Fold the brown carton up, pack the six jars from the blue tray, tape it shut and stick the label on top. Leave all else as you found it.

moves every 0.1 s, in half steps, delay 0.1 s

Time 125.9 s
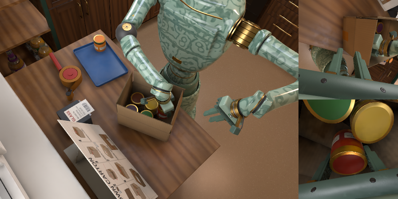C559 R543751383524597511460500591065e493686438 L576707353452586520427449546025e668662375

R499526501
R499508501
hold
hold
R500498500500500500500
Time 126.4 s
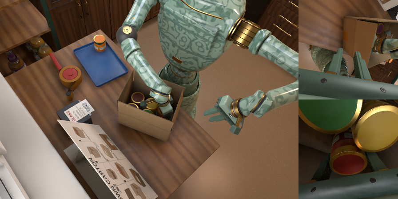C559 R543753383524597510459501591065e493688439 L576707353452586520428449546025e668662375

hold
hold
hold
hold
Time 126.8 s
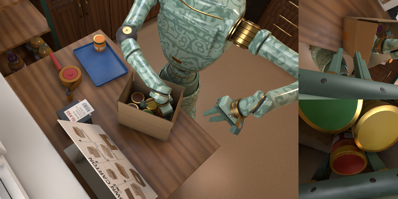C559 R543753383524597510459501591065e493688439 L576707353452586520427449546025e668662375

hold
R500496500
hold
hold
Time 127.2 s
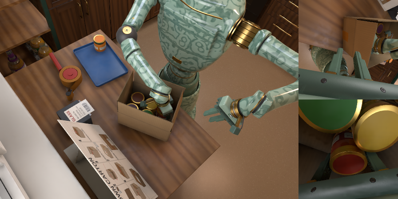C559 R543753383524597510459501591065e493687439 L576707353452586520427449546025e668662375

R501500501500500500510
hold
hold
hold
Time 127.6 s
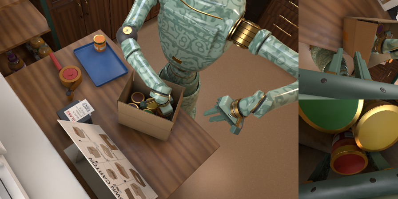C559 R543753383524597510459501591075e493688439 L576707353452586520428449546025e668662375

R499470501
R499420501
R499378501
R499362501
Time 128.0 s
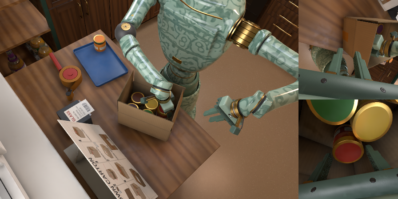C559 R543739383524597510460501591075e491679439 L576707353452586520428449546025e668662375

R493364501
R481376504e491416508
R456400511501504504513e478426518
R423426517500514511500
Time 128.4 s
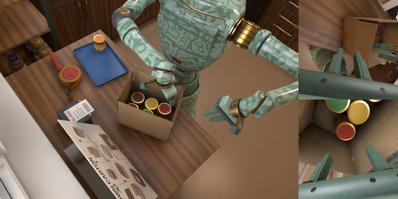C559 R538713384522597509460501592080e488662441 L576707353452586520428449546025e668662375

R395452522498520516500
R372470527497522517500
R363484532497522517500
R363488538497522517500
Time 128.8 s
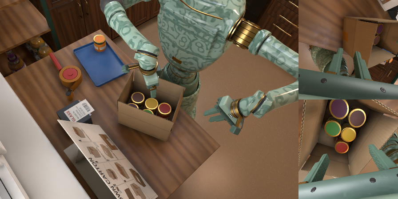C559 R513706389512599504475500597088e474655452 L576707353452586520428449546025e668662375

R371492547497522520500
R384498560498522518500
R400506575498524513500
R414514589498528507500
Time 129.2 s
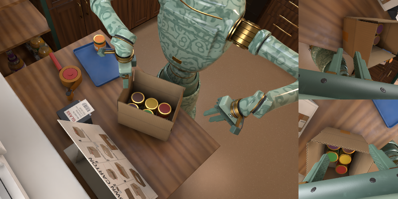C559 R489706401501600499492501600088e460653468 L576707353452586520428449546025e668662375

R430522604501532501500e447498602
R443528617503534500500
R452532624503534500500
R458538630503532500500
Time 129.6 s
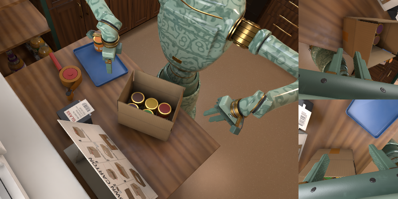C559 R477710420500600499512501599088e452654485 L576707353452586520428449546025e668662375

R459542632500530497500
R461542630499530493500
R462544629498528489500
R463546628496524484500
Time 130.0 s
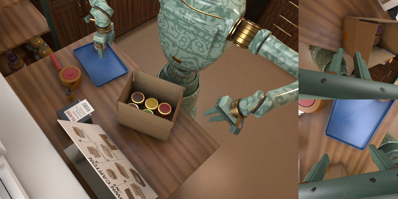C559 R467720450504600497536502593088e447663523 L576707353452586520428449546025e668662375

R463546628494524481500
R463548628494524481500
R463548628492524483500
R463548628492522483500e591542620
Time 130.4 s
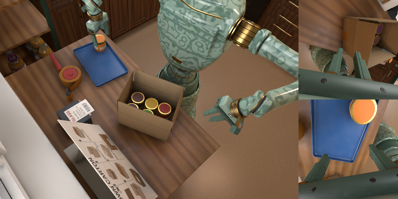C559 R459730476516598489552502585088e460674555 L576707353452586520428449546025e668662375

R473538600495518486500e575534583
R487518551
hold
hold
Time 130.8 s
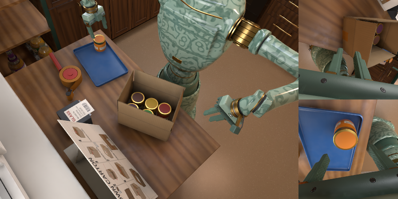C559 R455735489521597484558501581088e470678566 L576707353452586520428449546025e668662375

R500500500
R500518500
R501546499
R503566497
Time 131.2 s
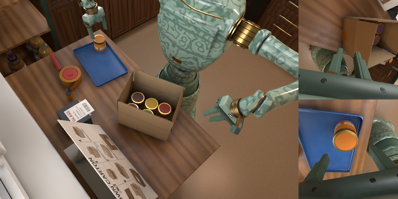C559 R455739489521597485558500581088e469678565 L576707353452586520427449546025e668662375

R500568497
R501560499
R501552501
R501538501
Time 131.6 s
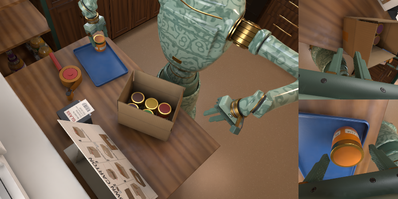C559 R455751488521597485559500581088e467678563 L576707353452586520427449546025e668662375

hold
hold
hold
R500500500500500500460
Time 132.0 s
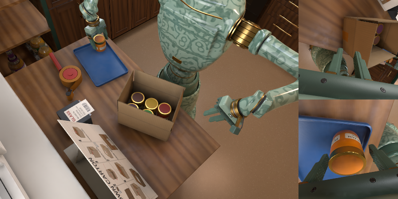C559 R455755488521597485559500581088e466678562 L576707353452586520428449546025e668662375

R500500500500500500460
R501500501500500500460
R501500501500500500490
R501498501500500500490
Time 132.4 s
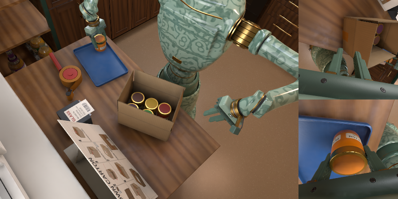C559 R455755489521597485559500581065e466678562 L576707353452586520427449546025e668662375

R500498500500500500490
hold
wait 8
R501440499e514506515
R502384496e518506519
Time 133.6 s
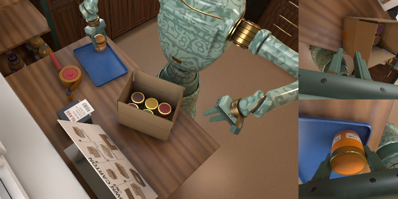C559 R455754489521597485559500581065e466678562 L576707353452586520427449546025e668662375

R503366483e504498507
R507380466501502501500
R512402437504508504500
R518420409507512507500
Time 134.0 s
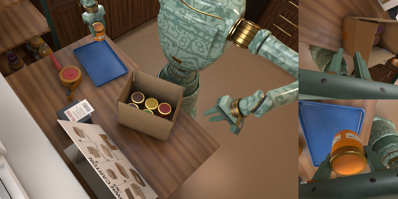C559 R457726482519597486561500579065e464676560 L576707353452586520427449546025e668662375

R525430389508514509500
R526434382507514507500
R526438379505514509500e445444368
R527444376507514510500e459436363
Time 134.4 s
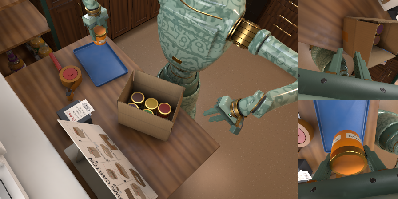C559 R462712458512599491569499573065e450666535 L576707353453586520427449546025e668662375

R528450375505514509500e479436358
R528454375504516507500
R528460372501516504500
R530466371500516503500
